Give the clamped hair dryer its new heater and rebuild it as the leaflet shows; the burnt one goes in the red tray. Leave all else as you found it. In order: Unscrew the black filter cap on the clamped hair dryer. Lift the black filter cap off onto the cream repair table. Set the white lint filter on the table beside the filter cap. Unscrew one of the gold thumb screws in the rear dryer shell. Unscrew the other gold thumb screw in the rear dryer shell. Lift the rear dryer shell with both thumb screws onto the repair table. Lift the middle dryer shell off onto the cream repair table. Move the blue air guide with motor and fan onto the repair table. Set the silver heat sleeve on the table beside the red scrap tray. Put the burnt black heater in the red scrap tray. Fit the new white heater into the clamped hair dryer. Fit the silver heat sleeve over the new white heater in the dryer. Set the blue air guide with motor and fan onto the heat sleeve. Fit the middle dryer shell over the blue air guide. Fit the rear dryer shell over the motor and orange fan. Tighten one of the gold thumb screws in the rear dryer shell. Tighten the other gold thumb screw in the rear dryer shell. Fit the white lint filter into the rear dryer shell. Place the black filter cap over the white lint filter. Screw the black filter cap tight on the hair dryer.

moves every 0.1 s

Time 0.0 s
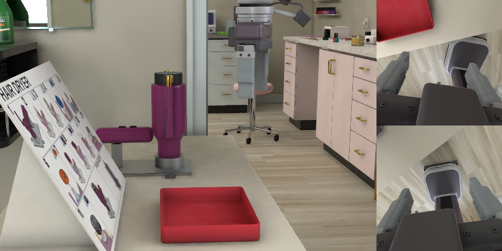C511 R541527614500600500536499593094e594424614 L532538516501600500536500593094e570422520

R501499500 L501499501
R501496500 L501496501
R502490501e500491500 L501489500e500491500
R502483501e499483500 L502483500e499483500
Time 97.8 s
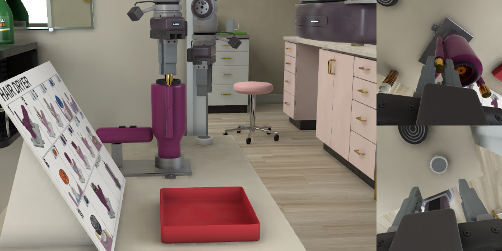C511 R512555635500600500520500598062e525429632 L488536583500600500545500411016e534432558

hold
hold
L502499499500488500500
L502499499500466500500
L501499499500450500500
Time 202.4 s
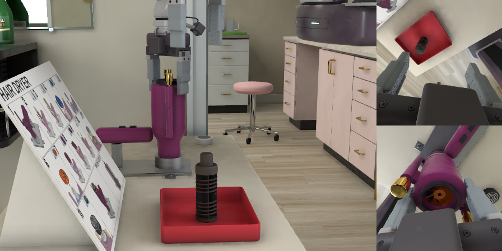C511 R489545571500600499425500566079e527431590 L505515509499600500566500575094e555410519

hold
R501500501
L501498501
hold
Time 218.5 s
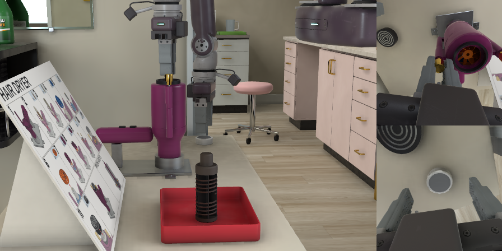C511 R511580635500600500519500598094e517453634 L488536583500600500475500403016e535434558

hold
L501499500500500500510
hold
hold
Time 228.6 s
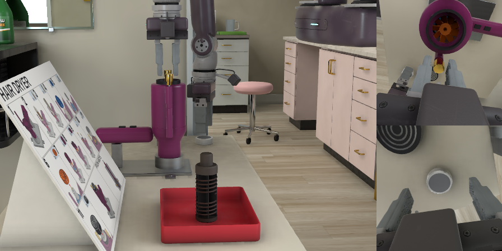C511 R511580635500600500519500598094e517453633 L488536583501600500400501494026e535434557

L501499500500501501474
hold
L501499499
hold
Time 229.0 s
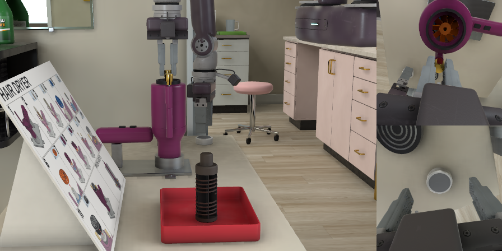C511 R511580635500600500519500598094e517453633 L489536583500600500400500495016e535434558

L501499499500504500500
L501499499500523500500
L501499499500544500500
L501499499500553500500
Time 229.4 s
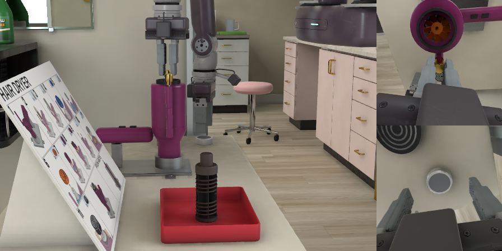C511 R511580635500600500519500598094e517453633 L489536583500600500404500529016e535434558

L500499499500554500500
L500499499500555500500
L500499499500555500500
L500499499500555500500
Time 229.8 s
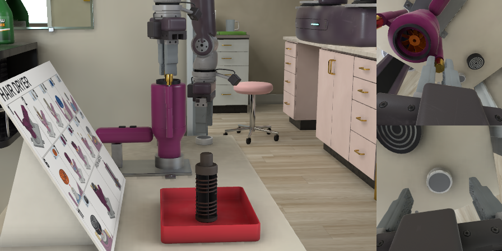C511 R512580635500600500519500598094e517453633 L489536583500600500448500586016e535434558

L500499499500554500500
L500499499500554500500
L500499499500554501500
L500499500500554501500
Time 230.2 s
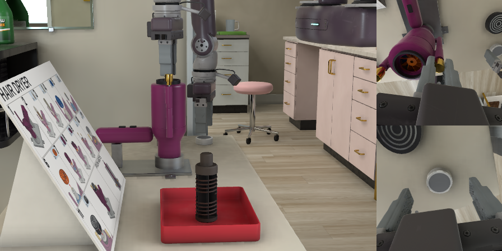C511 R512580635500600500519500598094e517453633 L489536583500600500539500592016e535434557

L500499500500554501500
L500499500500555501500
L500499500500555501500
L500499500500554501500
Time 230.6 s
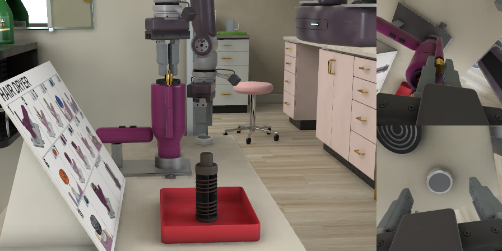C511 R511580635500600500519500598094e517453633 L489536583500600500590500543016e535434558

L500499500500554501500
L500499500500555501500
L501499500500554501500
L501499500500555501500
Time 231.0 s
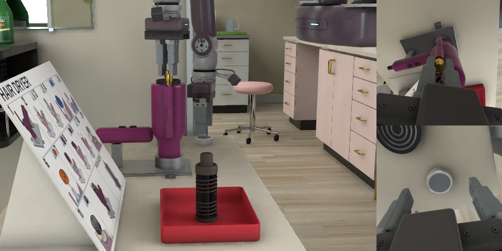C511 R511580635500600500519500598094e517453633 L488536583500600500588500452016e535434558

L501499500500555501500
L501499500500554501500
L501499500500555501500
L501499500500554500500
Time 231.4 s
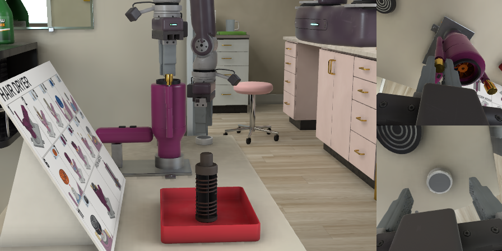C511 R511580635500600500519500598094e517452634 L488536583500600500524500403016e535434558

L501499500500551500500
L501499500500532500500
Le503504497
hold
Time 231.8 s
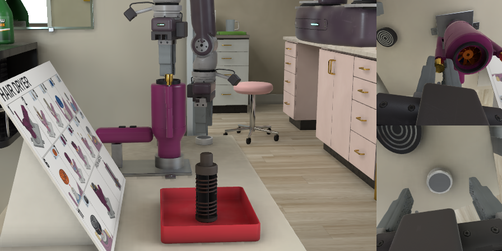C511 R511580635500600500519500598094e517452634 L488537583500600500475500403016e535434558

L501499499500500500500
hold
hold
L501499499500500500510
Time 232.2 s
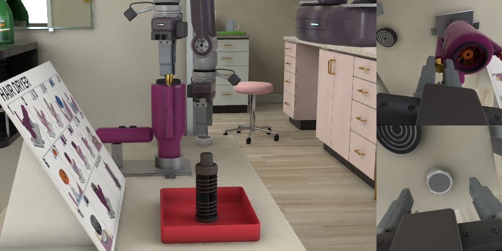C511 R511580635500600500519500598094e517453634 L488537583500600500475500403016e535434557

hold
hold
hold
L502499499501496500500
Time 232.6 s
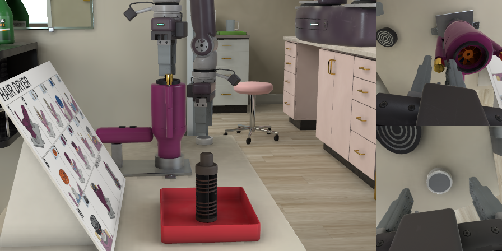C511 R511580635500600500519500598094e517453634 L488536583500600500474500403026e535434557

L501499499501477500500
L501499499500458500500
L501499499500450500500
L502499499500447500500
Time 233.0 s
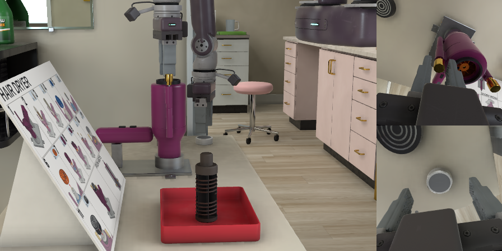C511 R511580635500600500519500598094e517453633 L488536583500600500537500407026e535434557

L501499499500447500500
L501499500500448500500
L501499499500447500500
L501499499500448500500
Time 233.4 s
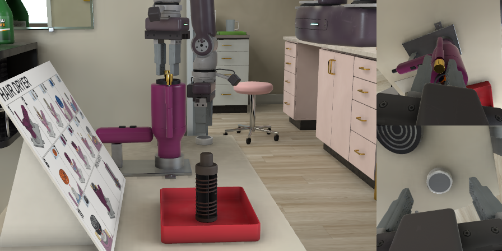C511 R511580635500600500519500598094e517453633 L488536583500600500593500463026e535434557

L501499499500448500500
L501499499500447500500
L501499499501448500500
L501499499501447500500
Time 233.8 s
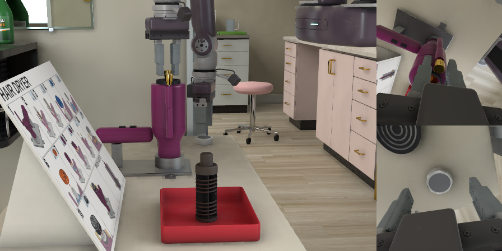C511 R511580635500600500519500598094e517453633 L488536583500600500591500541026e535434557

L501499499500447500500
L501499499500447500500
L501499499500448500500
L501499499500448500500
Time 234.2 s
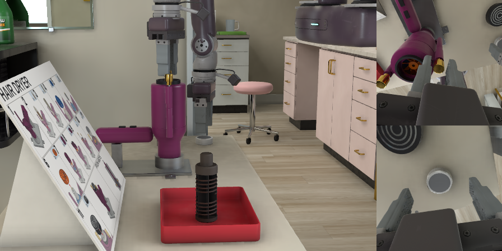C511 R511580635500600500519500598094e517453633 L488536583500600499533501594026e535434558

L501499499501448500500
L501499499501448500500
L501499499500447500500
L501499499500447500500
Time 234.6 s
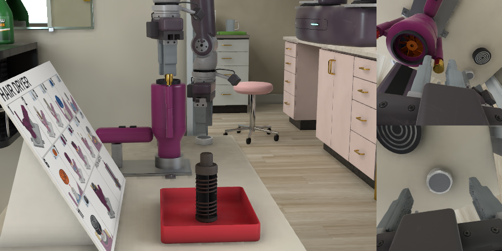C511 R511580635500600500519500598094e517453633 L488536583501600499455501589026e535434558

L501499500500448500500
L501499499500448500500
L502499499500447501500
L502499499501447501500
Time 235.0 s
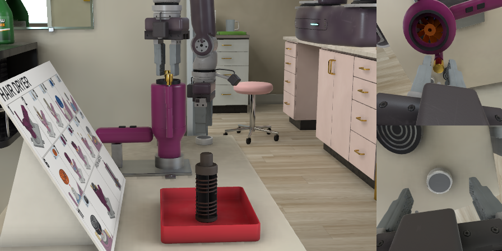C511 R511580635500600500519500598094e517453633 L489536583500600500404500529026e535434558

L501499499501447500500
L501499499500447500500
L501499499500448500500
L501499499500452500500
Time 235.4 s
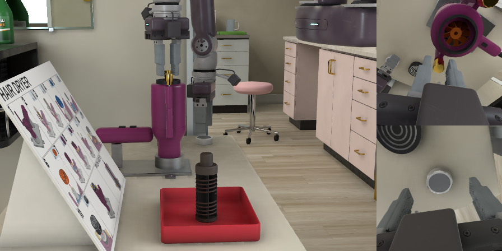C511 R511580635500600500519500598094e517453633 L488536583501600500413500451026e535434558

L501499499500470500500
L501499500500490500500
Le503504498
L501499499
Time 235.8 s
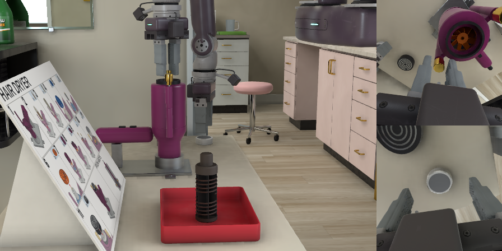C511 R511580635500600500519500598094e517453633 L488536583501600500423500437026e535434557

hold
L501499499500500501474
hold
hold
hold
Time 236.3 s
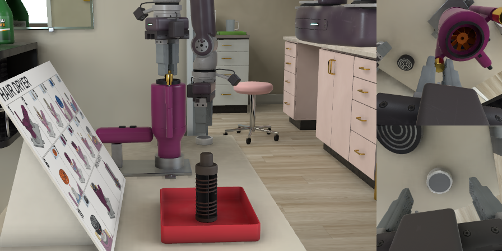C511 R511580635500600500519500598094e517453633 L488536583500600500423500437016e536434557

L501499499500504500500
L501499499500523500500
L501500499500544500500
L501499499500553500500
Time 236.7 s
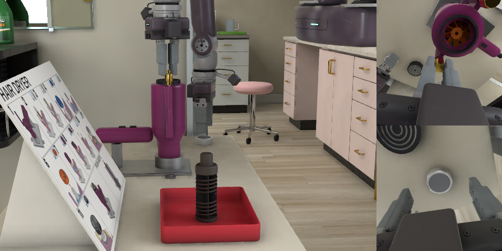C511 R512580635500600500519500598094e517452633 L488536583500600500405500467016e535434557

L501499499500554500500
L501499499500555500500
L500500499500555500500
L500499499500554500500
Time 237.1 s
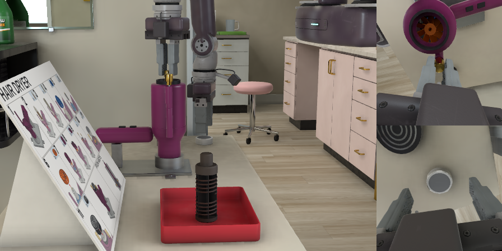C511 R512580635500600500519500598094e517453633 L489536583500600500412500548016e535434557

L500499499500554500500
L500499499500555500500
L500500499500555500500
L500499499500554501500
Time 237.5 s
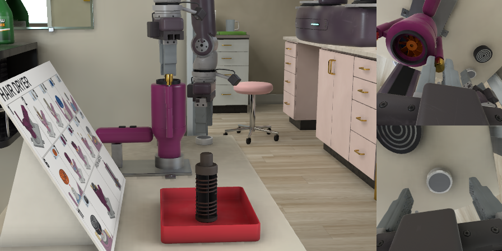C511 R512580635500600500519500598094e517453633 L489536583501600500477500597016e535434557

L500499499500554501500
L499499499500554501500
L499499500500554501500
L500499500500555501500
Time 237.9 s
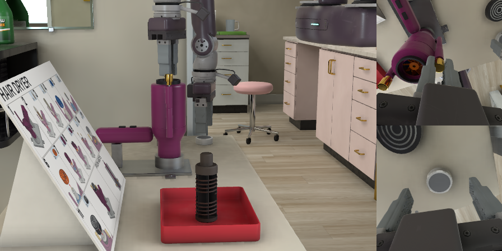C511 R512580635500600500519500598094e517453633 L489536583501600500557500582016e535434557

L500499500500555501500
L500499500500555501500
L500499500500554501500
L500499500500554501500
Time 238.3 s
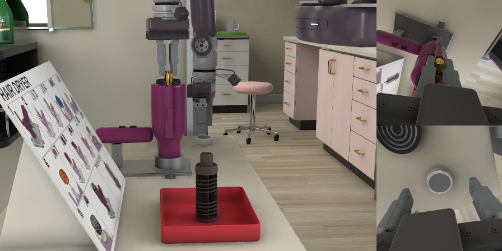C511 R511580635500600500519500598094e517453633 L489536583501600500597499523016e535434557

L500499500500554501500
L500499500500555501500
L501499500500555501500
L501500500501555501500
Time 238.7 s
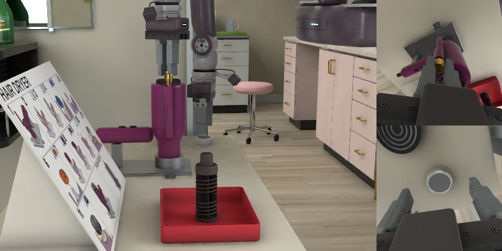C511 R511580635500600500519500598094e517453634 L488536583500600500576500436016e535434558

L501500500500552500500
L500499499500532500500
L500499499501511500500
hold
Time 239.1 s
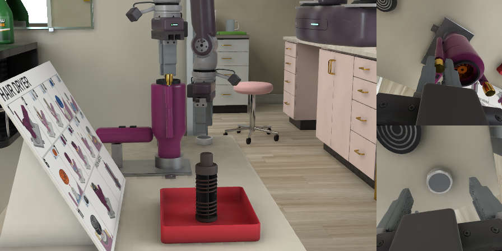C511 R511580635500600500519500598094e517453634 L489537583501600500537500407016e535434557

L500499500500500501500
hold
hold
L500499500500511501500
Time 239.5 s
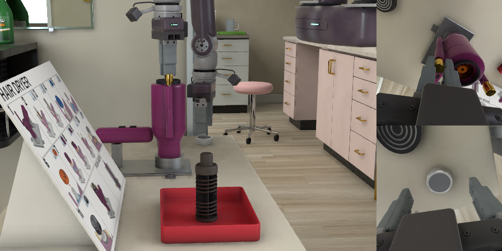C511 R512580635500600500519500598094e517453633 L489537583500600500536500407016e535434558

L500499500500521501500
L501499500500516500500
hold
L501499500501502500500
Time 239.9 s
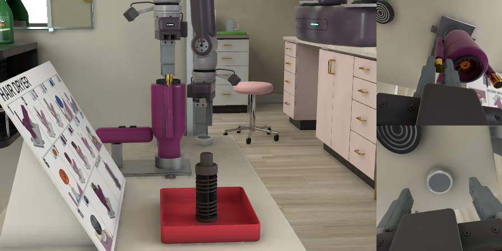C511 R511580635500600500519500598094e517453633 L488537583500600500517500401016e535434558

hold
hold
L501499500500500500514
hold
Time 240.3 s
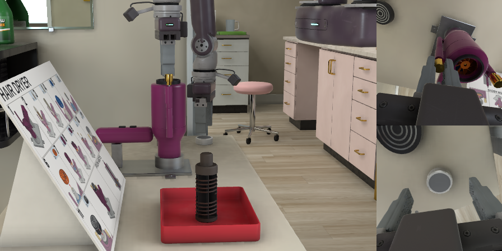C511 R511580635500600500519500598094e517453634 L488537583500600500516500401016e535434558

hold
hold
hold
L501499498
hold
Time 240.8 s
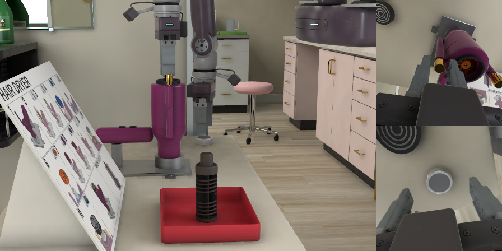C511 R511580635500600500519500598094e517452634 L488536583500600500516500401030e535434558

hold
hold
L501492499
L501485499
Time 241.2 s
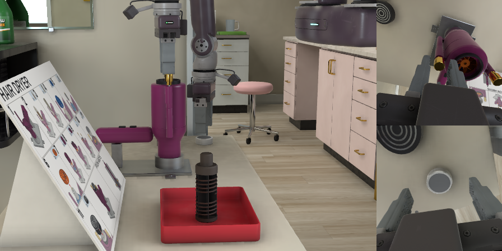C511 R511580635500600500519500598094e517453634 L488534583500600500516500401030e535433557

L501483498500497501500
L502484495500494500500
L503486487500490500500
L502489477500486500500
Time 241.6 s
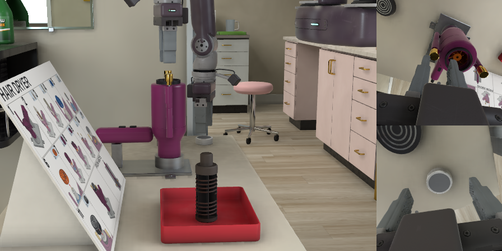C511 R511580635500600500519500598094e517453633 L489528579500600500528500404030e538428555

L502493466500485500500
L503495459500485500500
L504498460500485500500
L504501465500484499500
